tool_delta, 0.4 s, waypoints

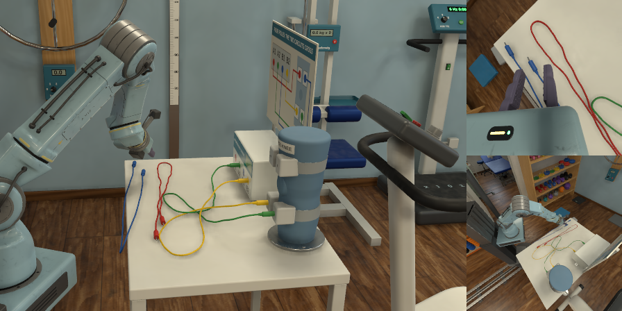R -221 586 1564, 24 66 71, 94 1 -33, 32. Base. Camera 673, 1 35 94, 100 -4 0

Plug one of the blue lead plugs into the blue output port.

R507434550521500482500 B500500500
